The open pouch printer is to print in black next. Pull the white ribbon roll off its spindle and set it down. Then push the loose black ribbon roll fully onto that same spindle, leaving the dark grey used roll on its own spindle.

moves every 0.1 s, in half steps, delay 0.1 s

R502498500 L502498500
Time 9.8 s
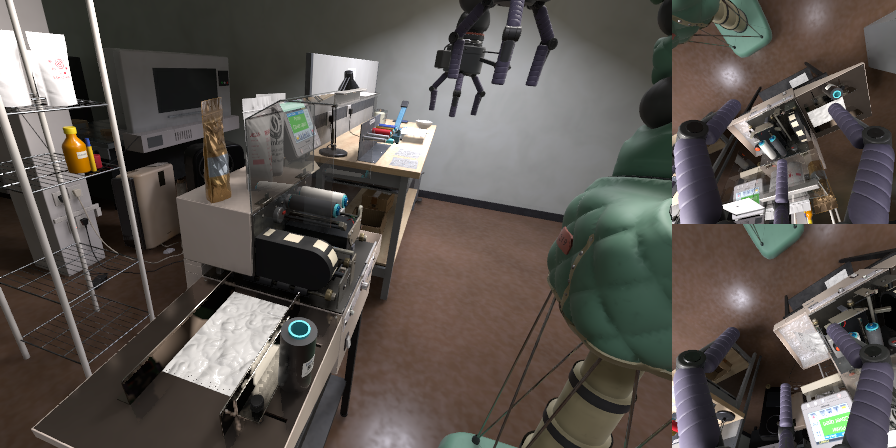C526 R570522463500600500469500405102e650424467 L548501368500600500469500405102e623418327

L502500502502502502500
L502506504504504502496
L501516510508508506500
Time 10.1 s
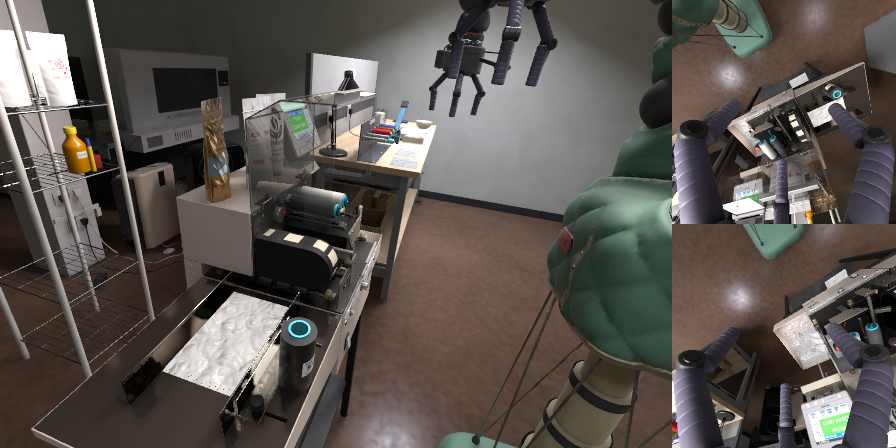C526 R570522463500600500469500405102e650424467 L548501368500600500468500405100e623418327

L501530516513514513497
L499544524519520517500
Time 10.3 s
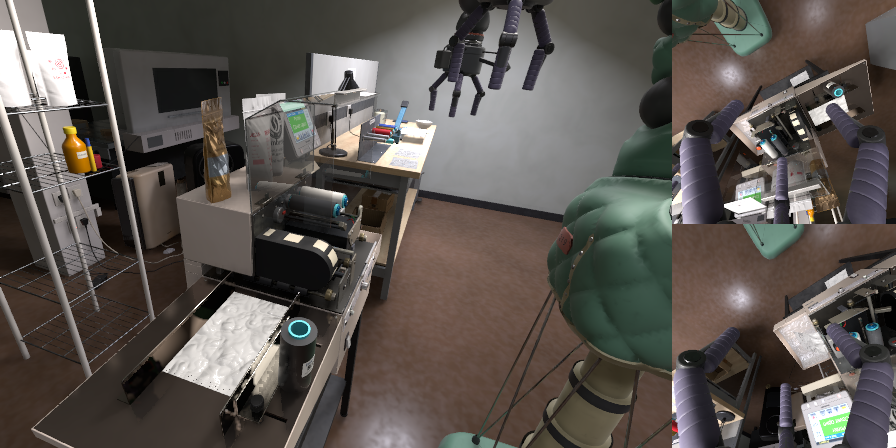C526 R570522463500600500469500405102e650424467 L548503369498600503466502406096e624418326

L496556532523526523496
L494562538525530527500
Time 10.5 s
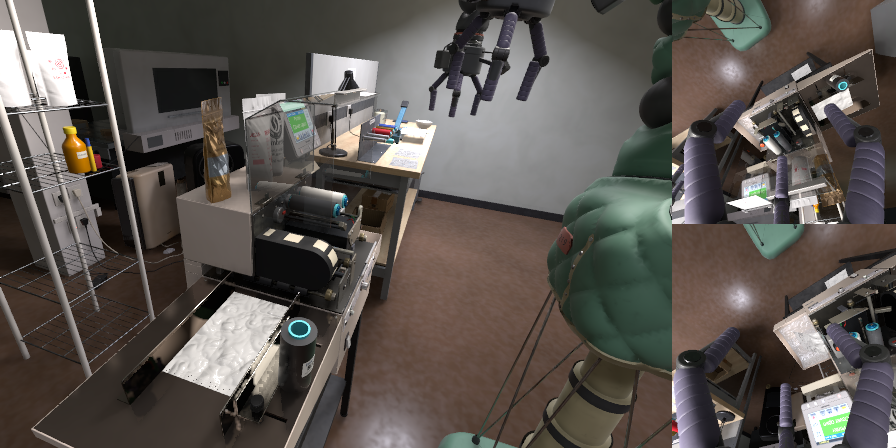C526 R570522463500600500469500405102e650424467 L548507371494599508460505408093e625418325

L494566544526530529496
L493568548524530531500
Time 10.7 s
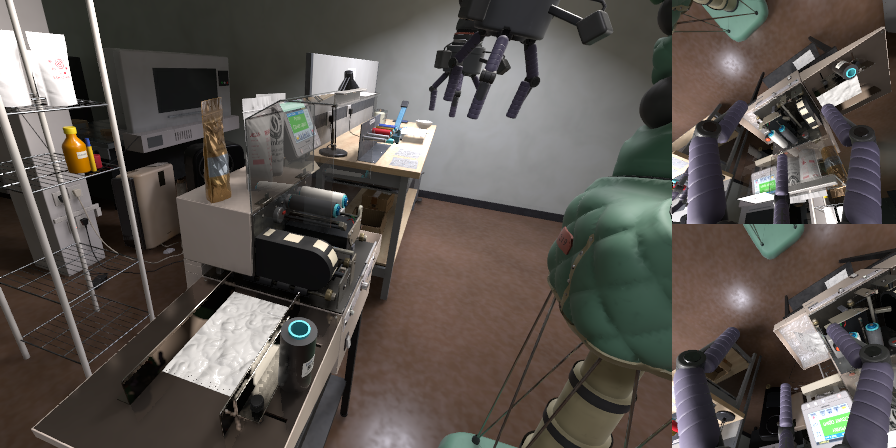C526 R570522463500600500469500405102e650424467 L547512374487598516452508412089e626419325

L491570550522530533495
L491572552520530537500
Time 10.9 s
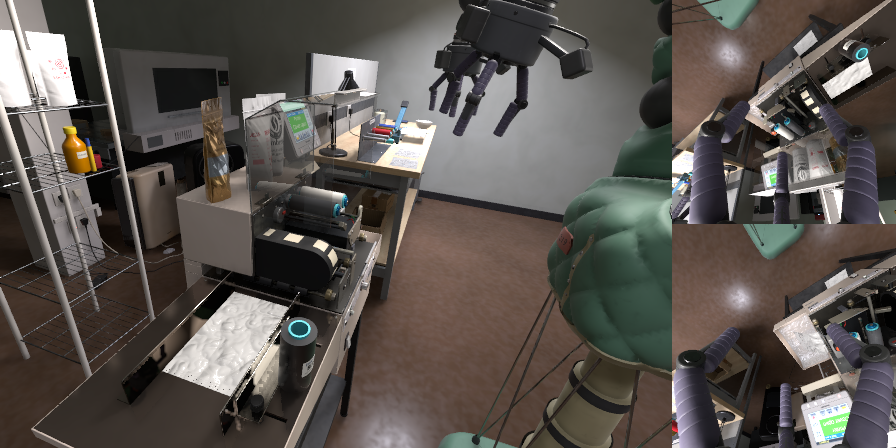C526 R570522463500600500469500405102e650424467 L546516377483596522446509416086e626419325

L491572554518528539496
L491572556514528541500
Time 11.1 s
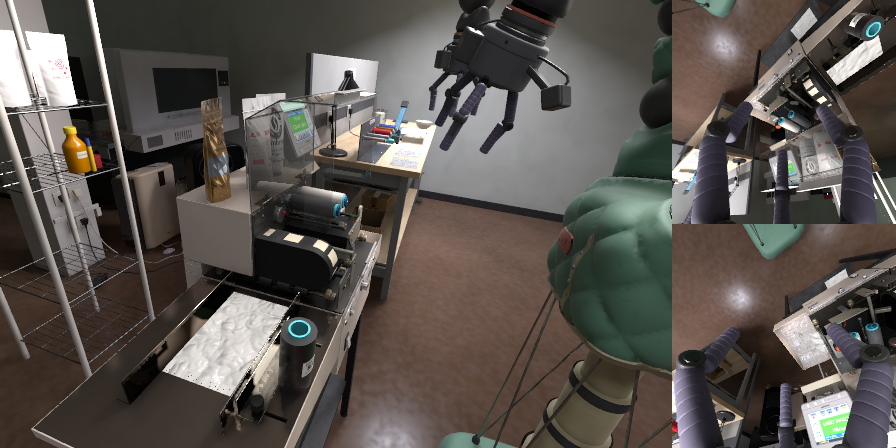C526 R570522463500600500469500405102e650424467 L545524382474592531437508423079e623421325

L491572558512526543495
L491564554508524538500
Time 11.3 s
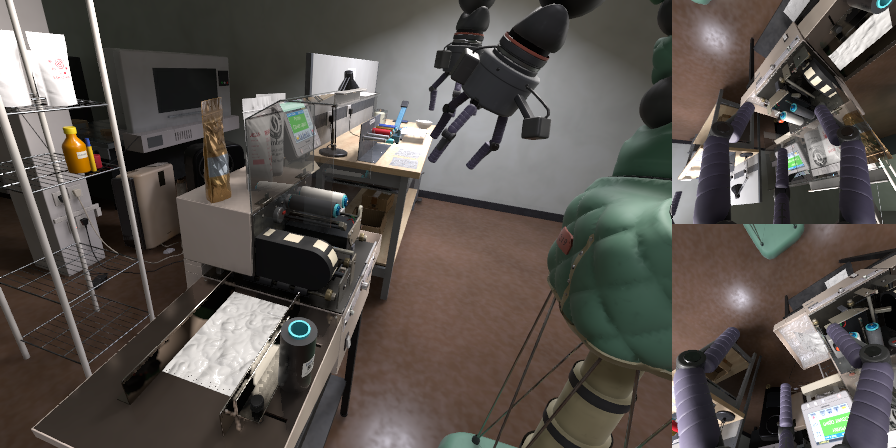C526 R570522463500600500469500405102e650424467 L544530387467587536431504428075e620422327

L494552546504518534500e477544521
L496542538502516528500
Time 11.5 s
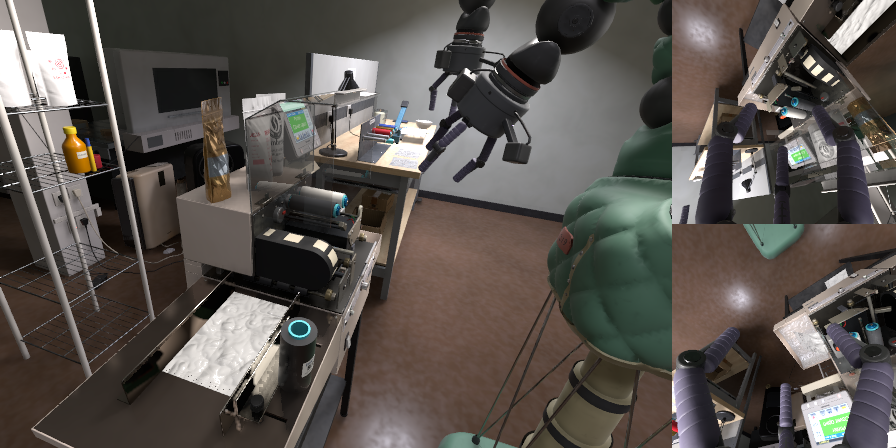C526 R570522463500600500469500405102e650424467 L543534390462583540427499432072e618423328

L498536536501514526496
L498534534501512524500
